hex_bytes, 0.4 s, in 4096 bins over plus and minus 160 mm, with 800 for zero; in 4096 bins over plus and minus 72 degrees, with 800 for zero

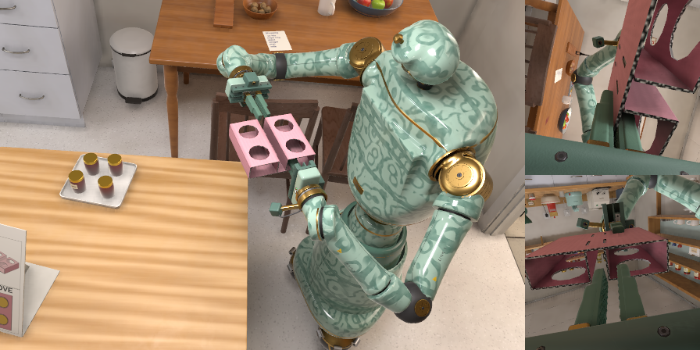R 92 826 896, 40 5 -92, 91 11 40, 13. L 157 846 776, -35 5 94, -1 -100 4, 2. Base. Camera 1225, 9 76 64, 99 -11 0

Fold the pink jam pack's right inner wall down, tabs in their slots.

7AD80A7BD6B395F53985885D80B808925808821FFF800800800
